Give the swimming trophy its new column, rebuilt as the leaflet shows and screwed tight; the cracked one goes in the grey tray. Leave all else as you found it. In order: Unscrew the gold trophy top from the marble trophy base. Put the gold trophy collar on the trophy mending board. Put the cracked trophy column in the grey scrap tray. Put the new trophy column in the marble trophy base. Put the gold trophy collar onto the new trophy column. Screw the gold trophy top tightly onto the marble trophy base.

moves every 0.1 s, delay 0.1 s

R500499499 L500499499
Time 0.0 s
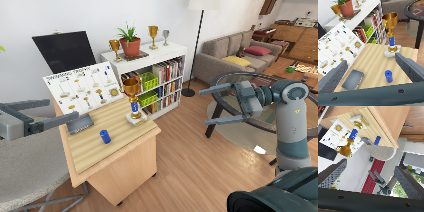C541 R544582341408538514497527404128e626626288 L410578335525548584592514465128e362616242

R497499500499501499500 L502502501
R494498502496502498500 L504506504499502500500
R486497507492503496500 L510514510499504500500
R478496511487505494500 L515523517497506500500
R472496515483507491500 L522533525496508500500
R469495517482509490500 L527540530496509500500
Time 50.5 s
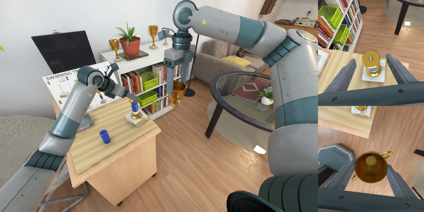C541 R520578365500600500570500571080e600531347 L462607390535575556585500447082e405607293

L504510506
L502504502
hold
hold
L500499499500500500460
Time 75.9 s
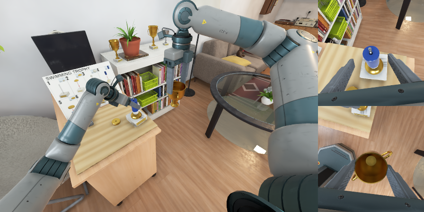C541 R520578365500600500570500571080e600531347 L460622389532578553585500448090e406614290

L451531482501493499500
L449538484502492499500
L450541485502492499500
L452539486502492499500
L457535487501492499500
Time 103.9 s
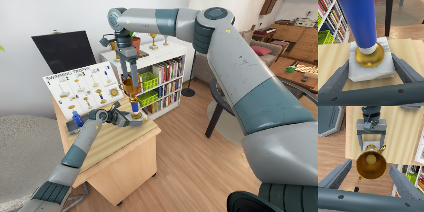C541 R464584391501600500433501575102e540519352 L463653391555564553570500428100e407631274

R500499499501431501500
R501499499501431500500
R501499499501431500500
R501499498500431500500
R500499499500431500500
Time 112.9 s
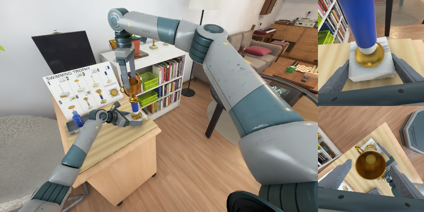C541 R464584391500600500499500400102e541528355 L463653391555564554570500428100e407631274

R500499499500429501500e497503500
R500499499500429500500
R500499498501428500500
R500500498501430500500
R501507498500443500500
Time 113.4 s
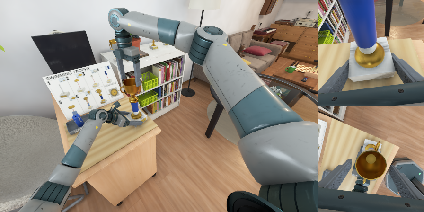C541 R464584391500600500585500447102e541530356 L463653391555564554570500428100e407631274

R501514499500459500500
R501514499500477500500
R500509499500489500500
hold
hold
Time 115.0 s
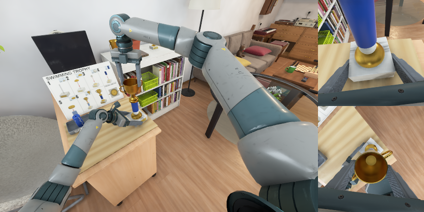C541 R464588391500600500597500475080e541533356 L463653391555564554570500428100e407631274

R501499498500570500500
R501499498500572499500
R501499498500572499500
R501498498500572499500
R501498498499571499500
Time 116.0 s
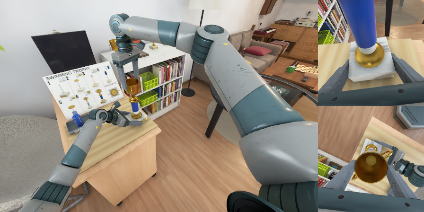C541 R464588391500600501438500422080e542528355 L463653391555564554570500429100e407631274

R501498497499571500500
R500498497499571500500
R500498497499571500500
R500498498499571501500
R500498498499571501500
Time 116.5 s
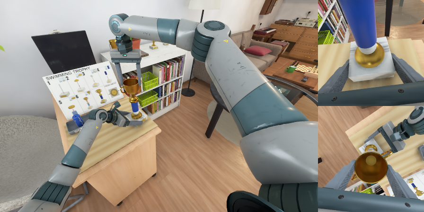C541 R464588391501600501401500512080e541526355 L463653391555564554570500428100e407631274

R500498498499572501500
R500498498499572501500e496491497
R500498498500571501500
R500498498500569501500
R500498498500556500500
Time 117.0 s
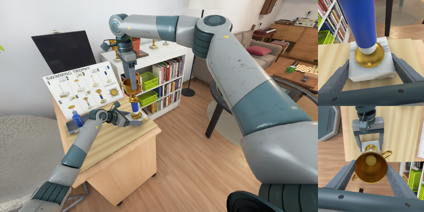C541 R464588391500600500459500591080e541522354 L463653391555564554570500428100e407631274

R500498498500541500522
R500498498500523500500
R500498498500511500500
hold
hold
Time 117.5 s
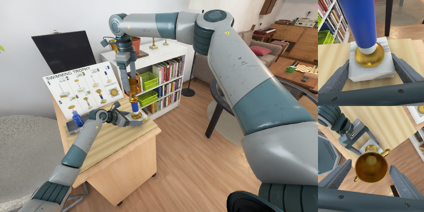C541 R464588391500600500514500599102e540520353 L463653391555564554570500428100e407631274

hold
R501491499500493500500
R501485499500483500500
R500484499500464500500
R500490498500446500500
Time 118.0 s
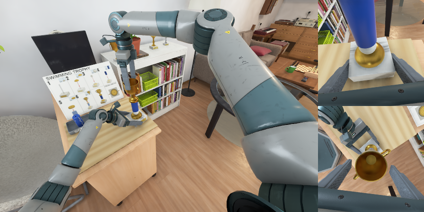C541 R464585391500600500504500600102e540519353 L463653391555564554570500428100e407631274

R500496498500434500500
R501499499500429501500
R501500499500428501500
R501499499500428501500
R500499499501428500500
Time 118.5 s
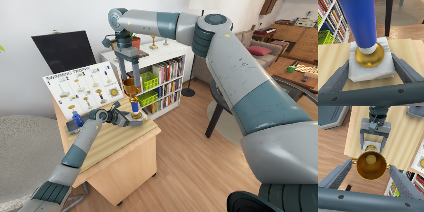C541 R464584391500600499422500563102e541522353 L463653391555564554570500428100e407631274

R501499499501428500500
R500499499501428500500
R501499499500428500500
R500499499500428500500
R500499498500427501500
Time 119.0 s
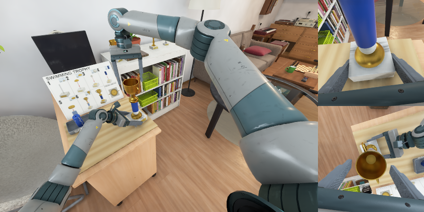C541 R464584391501600500406500466102e541526355 L463653391555564554570500428100e407631274

R500499499500427501500
R501499499500428501500e498505501
R501499499500428500500
R501499499501428500500
R500499498501427500500
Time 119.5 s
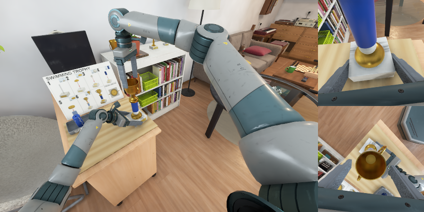C541 R464584391500600500482500402102e541528355 L463653391555564554570500428100e407631274

R500499498500428500500
R500499498500428500500
R500499499500428500500
R501499499500427501500
R501501499500430500500
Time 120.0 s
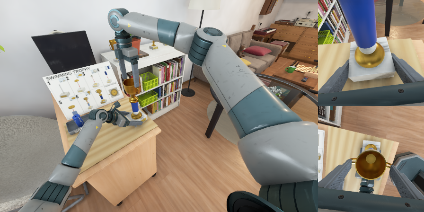C541 R464584391500600500575500434102e540530356 L463653391555564554570500428100e407631274

R501508499500442500500
R500514498500458500500
R500513498500476500500
hold
hold
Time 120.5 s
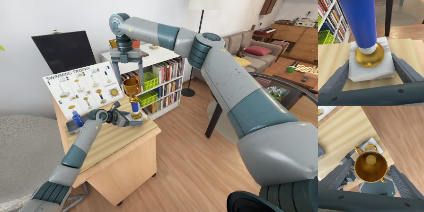C541 R464587391500600500600500495102e541534357 L463653391555564554570500429100e407631274

R501500499
hold
R500500499500501500460
R500499499500500500460
R500499499500500500460
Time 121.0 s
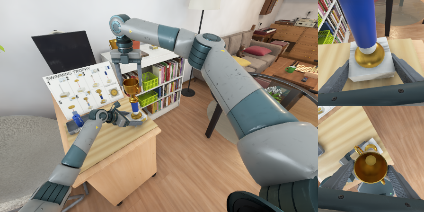C541 R464588391500600500600500497080e541535357 L463653391555564554570500429100e407631274

R501499498500500500490
R501499499500505500490
R501499499500512500490
R501499499500526500500
R501499499500543500500
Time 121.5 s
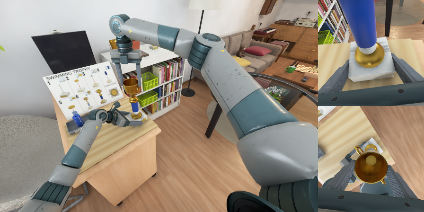C541 R464588391500600500599500490080e541535357 L463653391555564554570500429100e407631274

R501499499500557500500
R501499498500564500500e498495499
R501499498500567500500
R501499498500567499500
R501499498500567499500
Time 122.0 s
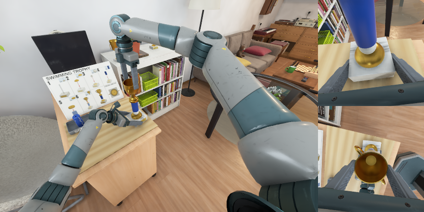C541 R464588391500600500560500420080e541533356 L463653391555564554570500429100e407631274

R501499498500567499500
R501498498500567499500
R501498498499567499500
R501498498499567499500
R501498498499567500500
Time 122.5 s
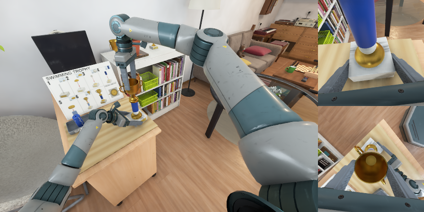C541 R464588391500600500469500405080e542531356 L463653391555564554570500429100e407631274

R501498498499568500500
R501498498499568500500
R501498498499567500500e495493498
R501498497499567500500
R501498497499567500500
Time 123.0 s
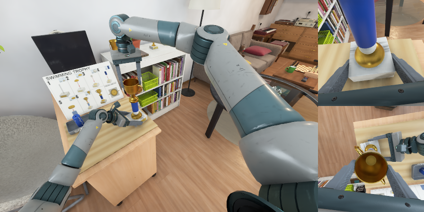C541 R464588391500600501404500472080e542529355 L463653391555564554570500429100e407631274

R500498497499567500500
R500498498499567500500
R500498498499567500500
R500498498499560500500
R500498498499547500500
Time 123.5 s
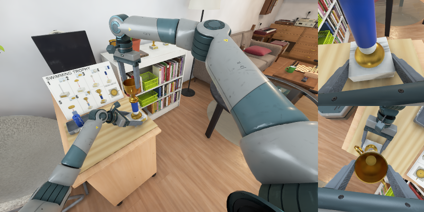C541 R464589391500600500416500555080e541526355 L463653391555564554570500429100e407631274

R500498498499536500500
R500498498500529500500
R500498498500526500500
R500498498500525501500
R500498498500525501500
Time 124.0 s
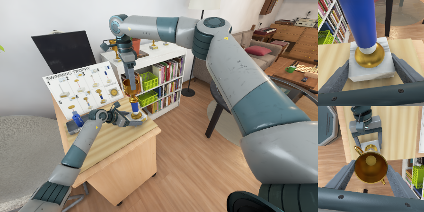C541 R464589391501600500461500592080e541524354 L463653391555564554570500428100e407631274

R500498498500526501500
R500498498500526500500
R500498498500527500500
R500498498500522500500
R500498498500515501500
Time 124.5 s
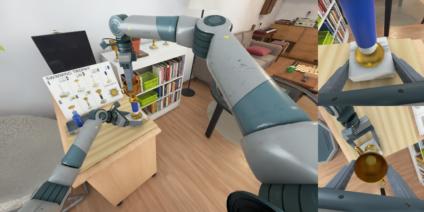C541 R464589391501600500491500600080e541523354 L463653390556564553569500428100e407631274

R500498499
hold
hold
R500498499500502500534
hold
hold
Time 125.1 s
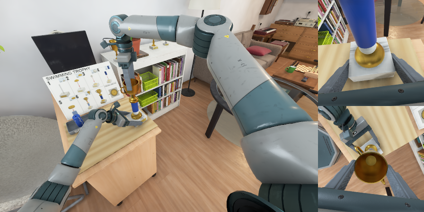C541 R464588391500600500503500600092e541522354 L463653390556564553569500427100e407631274

hold
R500498499 L500499500500499500528
R500493499
R501486498 L499498499
R502474496501499501500 L497496496
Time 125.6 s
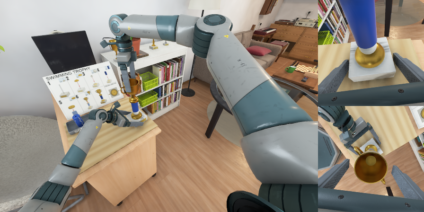C541 R464588391501600500504500600114e541522354 L463653391555564553570500428128e407631274

R505466492503496501500 L493491492
R510468485506491502500 L486483485
R515478477510486502500e533479495 L480474478
R518487472512483503500 L475466470
R520492471513481503500 L472462464
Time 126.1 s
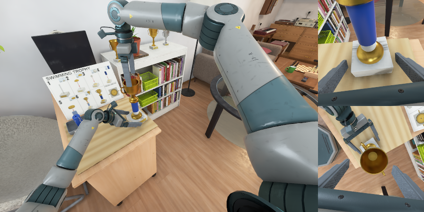C541 R467577387498600506496494600114e547515352 L460649387555564554570500429128e403631272

R520494470513481503500 L472460458
R520495470513481502500 L474461455
R519494469513481503500 L478464456
R519494469513481503500 L481468460e477496482
R520494469513480503500 L486475469
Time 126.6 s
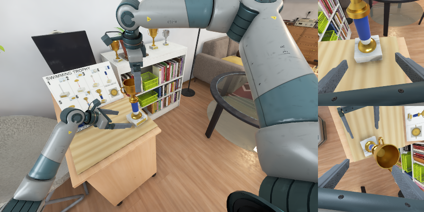C541 R475575376490597524470474592114e566510349 L449633371554564554570500429128e389629262

R520494469513480502500 L491482478
R519495469513481502500 L495490488
R518495471513482502500
R514496475510485502500
R511496482507489502500 L500499499
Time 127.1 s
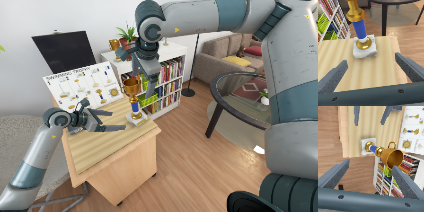C541 R482573364478590538449456574114e581509346 L444626363555564554570500429128e384629258

R506497489504494501500
hold
hold
hold
hold
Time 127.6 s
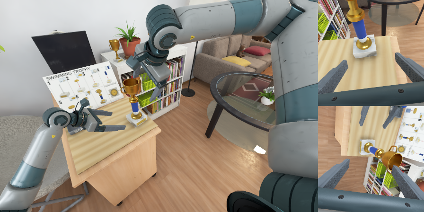C541 R485572359473586542442450565114e587509345 L444626363555564554570500429128e384629258

hold
hold
hold
hold
hold
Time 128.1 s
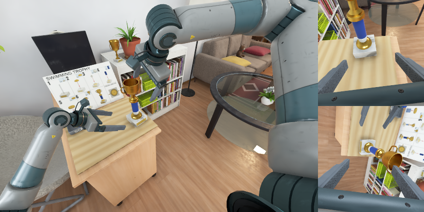C541 R485572359473587542442450565114e587509345 L444626363555564554570500429128e384629258

hold
hold
hold
hold
hold
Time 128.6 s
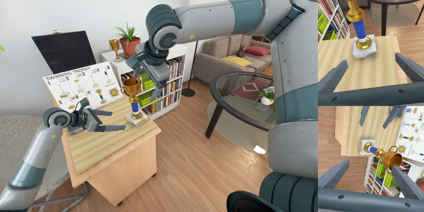C541 R485572359473587542442450565114e587509345 L444626363555564554570500429128e384629258

done
